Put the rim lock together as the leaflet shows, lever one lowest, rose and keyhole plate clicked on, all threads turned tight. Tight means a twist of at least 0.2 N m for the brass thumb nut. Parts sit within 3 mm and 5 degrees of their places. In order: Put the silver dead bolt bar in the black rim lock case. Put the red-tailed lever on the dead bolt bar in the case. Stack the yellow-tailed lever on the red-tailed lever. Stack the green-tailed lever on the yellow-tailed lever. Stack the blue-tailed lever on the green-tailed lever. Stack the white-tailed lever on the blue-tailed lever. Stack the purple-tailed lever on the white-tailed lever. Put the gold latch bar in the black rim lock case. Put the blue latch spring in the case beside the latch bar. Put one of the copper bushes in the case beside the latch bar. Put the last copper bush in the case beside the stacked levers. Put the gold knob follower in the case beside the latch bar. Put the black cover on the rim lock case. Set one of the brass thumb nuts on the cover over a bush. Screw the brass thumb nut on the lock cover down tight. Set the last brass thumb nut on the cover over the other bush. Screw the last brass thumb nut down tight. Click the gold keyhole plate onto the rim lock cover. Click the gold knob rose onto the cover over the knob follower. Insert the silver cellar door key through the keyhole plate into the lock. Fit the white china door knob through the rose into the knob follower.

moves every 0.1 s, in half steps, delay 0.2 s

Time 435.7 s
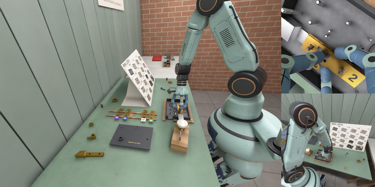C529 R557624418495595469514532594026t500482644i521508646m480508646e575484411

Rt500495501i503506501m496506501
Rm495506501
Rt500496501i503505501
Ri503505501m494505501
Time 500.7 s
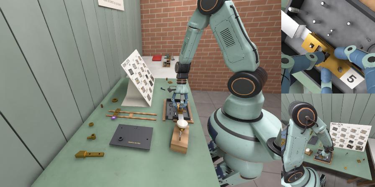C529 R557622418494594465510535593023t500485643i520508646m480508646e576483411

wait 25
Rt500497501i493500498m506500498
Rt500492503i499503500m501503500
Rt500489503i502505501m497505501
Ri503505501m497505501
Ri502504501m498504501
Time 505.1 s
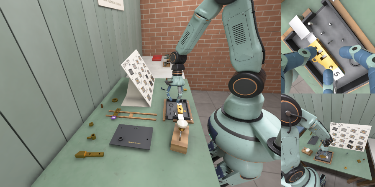C529 R547607418496596473478525594041t500472647i525514647m476514647e583476398

R415500495519428512500
R415500495518428509500
R416500497518426507500
R416500497517426505500
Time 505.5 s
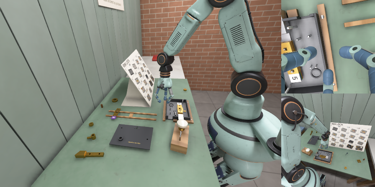C529 R528607418499599485431509571041t500471647i525514647m476514647e576479396

R415500495517426503500
R417500495516428499500
R418500496518428496500
R416500497517426494500
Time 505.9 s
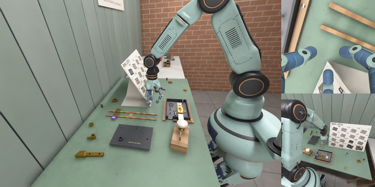C529 R510607417501600498403501524041t500471647i525514647m476514647e566484395

R415500495515426493500
R415500495514426491500
R416502497514428489500
R418502496515428485500
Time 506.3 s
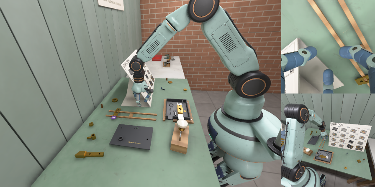C529 R492607417503599511405506469041t500471647i525514647m476514647e555491393

R418502496515428483500
R418502496512430481500
R422506496512434481500
R430512496512440481500
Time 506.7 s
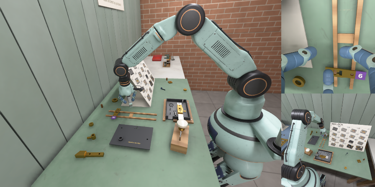C529 R473607417505597524437522426041t500471647i525514647m476514647e544502390

R451530498509458486500
R469546500504474491500
R486546501502488498500
R496536499
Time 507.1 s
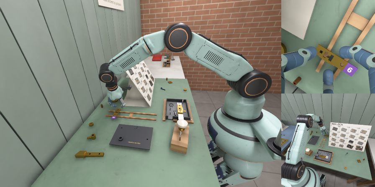C529 R458612416507594534479535409041t500471647i525514647m476514647e532518387

R502518500
R502506500
hold
hold
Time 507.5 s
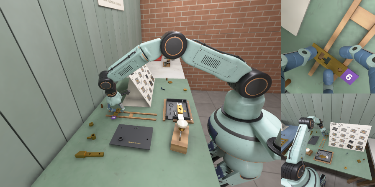C529 R457618416506594535482535408041t500471647i525514647m476514647e530521387

R490492502
R480484502502502500500
R476488503
R478496502500502498500
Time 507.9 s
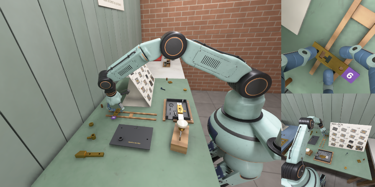C529 R456617417506593535482536408041t500471647i525514647m476514647e530521387

R488508500
R496516501
R500514500
hold
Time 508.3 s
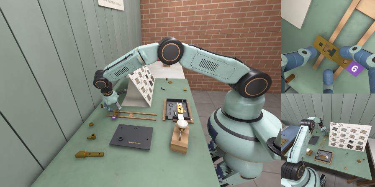C529 R452617417508593535481536409041t500471647i525514647m476514647e528527387

hold
hold
R498510500500502502500
R498518500
R498524500
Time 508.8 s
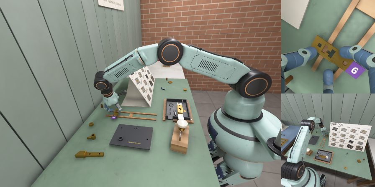C529 R452618417507593535481536409041t500471647i525514647m476514647e527528387

R498524500t500505500i495497500m504497500
R500522500
R500518500t500505500i495497500m504497500
Rt500505500i499499500m504498500
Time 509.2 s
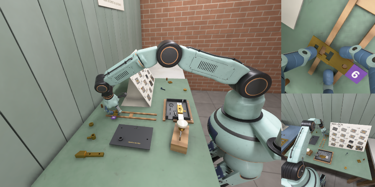C529 R452623417507593535480536409039t500473647i524514647m476514647e526530387

R500504500t500501500i498499499m501500500
R500502500500502500500t500503498i493497497m505498497
R500504500t500505497i489495495m510495495
Rt500506497i489495495
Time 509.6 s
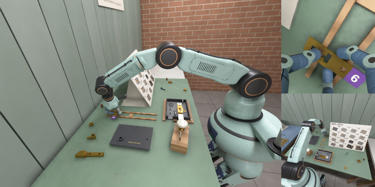C529 R452625417507593535480536409030t500479647i521511647m479511647e526531387

Ri489496496
hold
Rm510498497
R500500500
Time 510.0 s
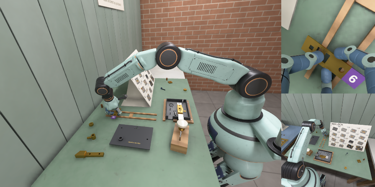C529 R452625417508593535479536409023t500485643i519507646m479508646e526532387

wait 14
R500492500
R500480500
R500474500
R502474500
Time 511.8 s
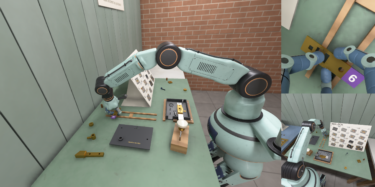C529 R452624417508593535479536409023t500485643i519507646m479508646e526531387

R500484500
R500494500
hold
hold
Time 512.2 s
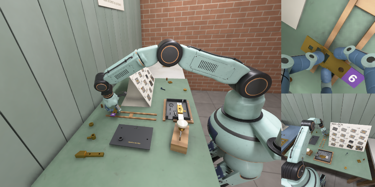C529 R452620417507593535479536409023t500485643i519507646m479508646e527528387

R500486500
R504470499500504502500
R518458500497514507500
R535456501496526511500
R556468503493544516500
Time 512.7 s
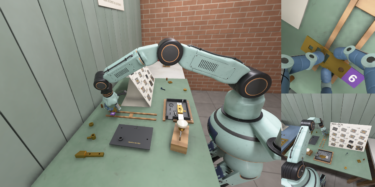C529 R452616417507593535477536409023t500485643i519507646m479508646e529524387

R572484504489558518500
R580492504488568519500
R584494503488570519500
R586496503487570517500
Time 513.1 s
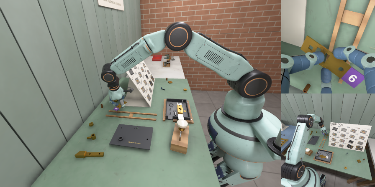C529 R465610417506596527442525422023t500485643i519507646m479508646e539508390

R584496503487570515500
R584496503486574513500
R584494503486574511500
R584494503485572507500
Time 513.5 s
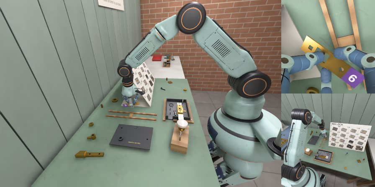C529 R484610417504599515408509462023t500485643i519507646m479508646e551495393

R584494503485572505500
R584496503484572503500
R587496505484572501500
R585496505484570499500
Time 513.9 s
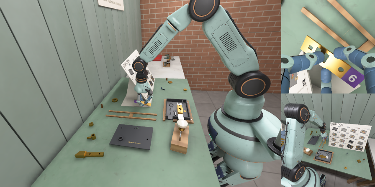C529 R500609417502600505400502508023t500485643i519507646m479508646e559488394

R584496503483572497500
R584496503485572495500
R584496503484570493500
R584496503482570491500
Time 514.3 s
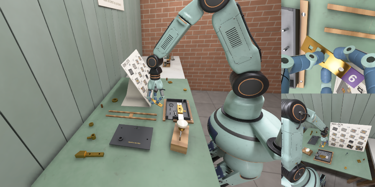C529 R521608418500600490424506564023t500485643i519507646m479508646e573480396

R584498503482570489500
R584498503483570485500
R584498503482568483500
R574504503485560485500
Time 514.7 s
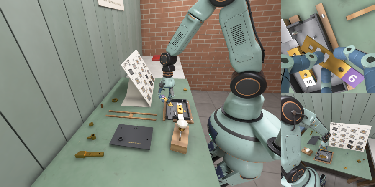C529 R537608418497598479461518590023t500485643i519507646m479508646e579478397

R564516503487552486500
R543534501490534490500
R525548501494518493500
R510546500499508494500
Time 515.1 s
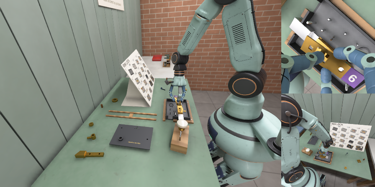C529 R553609418495595469508531595023t500485643i519507646m479508646e584476400

R502534500500502498500
R500518500
hold
hold
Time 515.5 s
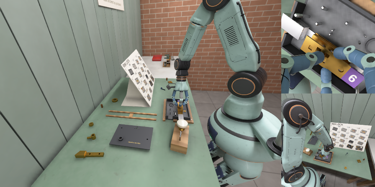C529 R556618418496594467517534593023t500485643i519507646m479508646e579481407

hold
R500506500
R500512500500500498500
R500514500
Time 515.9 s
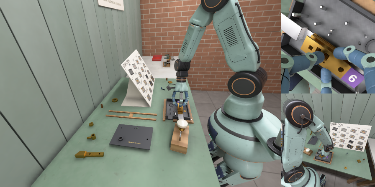C529 R556619418496594467517533593023t500485643i519507646m479508646e578481408

R500510500
R500506500
hold
hold
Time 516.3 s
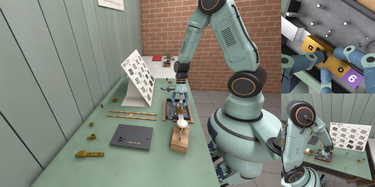C529 R557622418496594467517533593023t500485643i519507646m479508646e576483410

R500500500
Rt500499501i491498497
Rt500497501i494500498m507500498
Rt500492503i500504500m501503500
Rt500489503i504506501m497505501
Ri504506501m497506501
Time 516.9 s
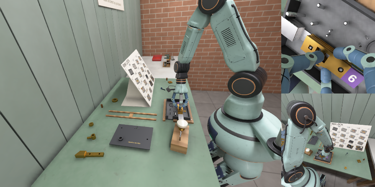C529 R557622418496594467517533593024t500484644i519507646m479508646e576483410

Ri504505500m498505500
Ri502502500
Rm500501500
Rm500499500
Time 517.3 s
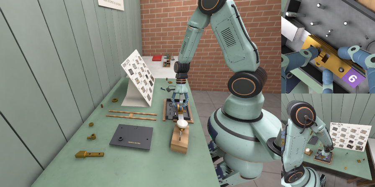C529 R557622418496594467517533593039t500473647i524514647m476514646e576483410

Rm500499500
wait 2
R500486500
R500468500
R497448496500496502500
R491436494501490504500
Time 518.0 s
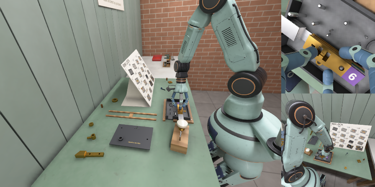C529 R556618418496594467517533593039t500473647i524514647m476514646e579481407

R477446486502476512500
R463466479506462517500
R447482470507448523500
R440494465510438527500t500499500
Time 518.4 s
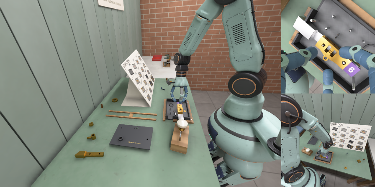C529 R552607415494595469498531595039t500473647i524514647m476514646e585476397

R435500462510432531500
R435500462510432531500
R437500462512434528500
R437500462514434528500
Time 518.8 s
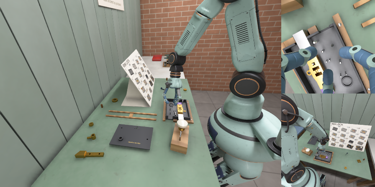C529 R538606408489595472449519584040t500472647i524514647m476514646e583475394

R435498462514434528500
R435498462516432527500
R435500462518432527500
R437500462517434525500
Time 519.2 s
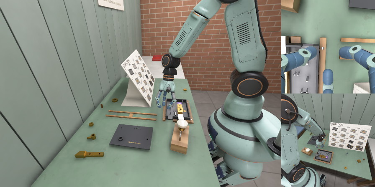C529 R524606399483596476412497548040t500472647i524514647m476514646e580476391

R437498462519434523500
R437498464519434523500
R435498462519434525500
R435500462521432524500
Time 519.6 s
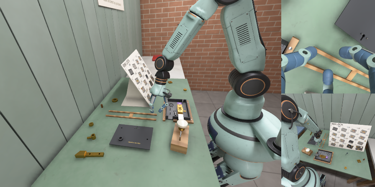C529 R510606391478596480403477498040t500472647i524514647m476514646e575478389

R435500462523432522500
R435498462524434519500
R437498460524434519500
R437500460527434521500
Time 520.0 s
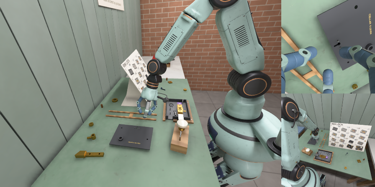C529 R496606383472595484421468448040t500472647i524514647m476514646e569481386

R437500462526436519500
R437498462528436517500
R435498462528434517500
R437500462528436517500
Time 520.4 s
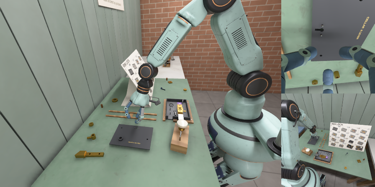C529 R482606375467594488462475411040t500472647i524514647m476514646e562485382

R437500462530436516500
R435498460532434518500
R435498462534436516500
R439500463533438514500
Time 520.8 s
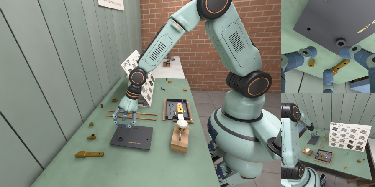C529 R469606368462592491505492400040t500472647i524514647m476514646e557488379

R437500462533438514500
R437500462535438513500
R437500462537438513500
R437500462537438513500
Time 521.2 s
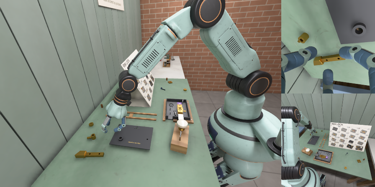C529 R455605360457590495550519416040t500472647i524514647m476514646e550494374

R437500464537440511500
R437500464539440510500
R440506465538444508500
R447514468534450507500
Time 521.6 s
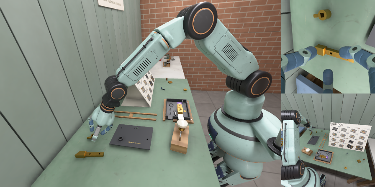C529 R439605351451587499581545462040t500472647i524514647m476514646e541504367

R461530477524464507500
R477544486515478505500
R491544494507490503500
R495534497
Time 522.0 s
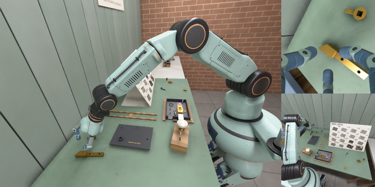C529 R430611346448585502585552496040t500472647i524514647m476514646e535514363

R500518500
R500504502500500500500
hold
R500500500
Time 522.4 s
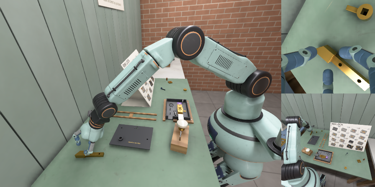C529 R430616346447585502585553497040t500472647i524514647m476514646e534516363

R500500498
R490500492
R481500488
R478508484
R479514486
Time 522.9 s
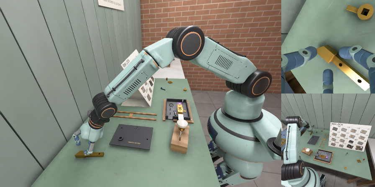C529 R429616345447585502585553497040t500472647i524514647m476514646e533518362

R488522492
R496526499t500507500i495497500m505497500
R500526502t500513500i490494500m510494500
R500522502t500512500i490494500m510494500
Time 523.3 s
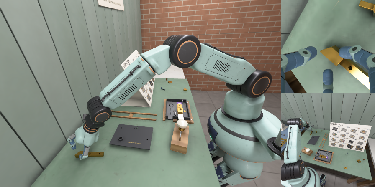C529 R425620342448585502585552497040t500472647i524514647m476514646e530524361

R500512500t500503499i496498499m504498499
Rt500503497i493497496m506498496
Rt500506496i488495494m511496494
R500502500t500507496i487494493m513494493
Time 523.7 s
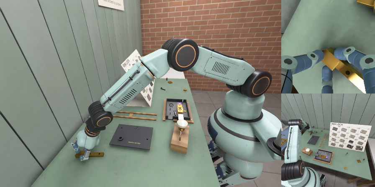C529 R425623342447585502585553497022t500484647i518509647m482509647e530525361

hold
hold
Rm512497495
hold
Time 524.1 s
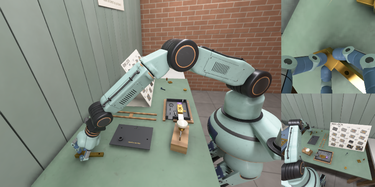C529 R425624342447585502585553497015t500490642i517506645m482506645e530525361

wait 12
R511498496500506500500
R523498491500512500500
R534498485500518500500
R543498481500522500500
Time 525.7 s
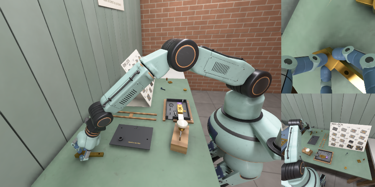C529 R426624342447585503585553496015t500490642i518505645m482506645e530525360

R547498478500522500500
R549498478500522498500
R547498480500524498500
R545498483500522500500
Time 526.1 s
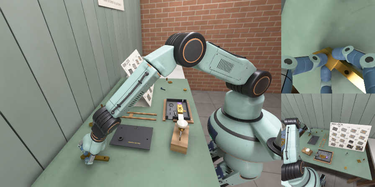C529 R436623338448585511583553481015t500490642i518505645m483506645e535519355

R536498485502518500500
R526498488502514500500
hold
hold
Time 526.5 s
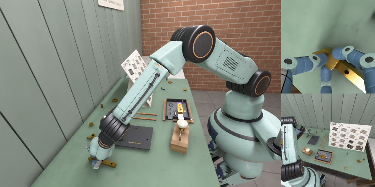C529 R444623335450585518579553470015t500490642i518505645m483506645e537516352

hold
hold
R502500500
hold
Ri488497495
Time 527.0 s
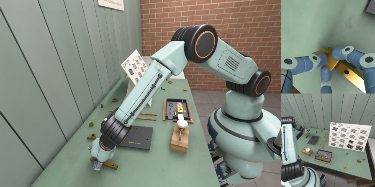C529 R445623334451585520579553468015t500490642i518505645m483506645e537516351

Rt500497502i491499497m508499497
Rt500491504i498503500m502503500
Rt500488504i502505501m498505501
Rt500490503i502505501m498505501
Ri501505500m498504501
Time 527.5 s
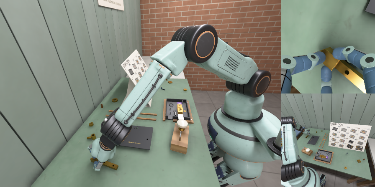C529 R445623334451585520579553468023t500482645i519508646m481508646e537516351

hold
R500500500i500501500m500501500
hold
Ri500499500m500499500
hold
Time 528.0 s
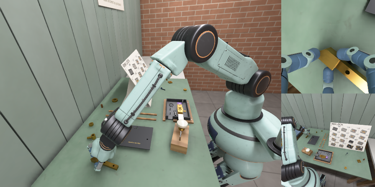C529 R445623334451585520579553468031t500477647i520512647m480511647e537516351

R500498500
R500486500
R500474500
R500470500498502498500
R500472500493506497500
R498482500486518493500
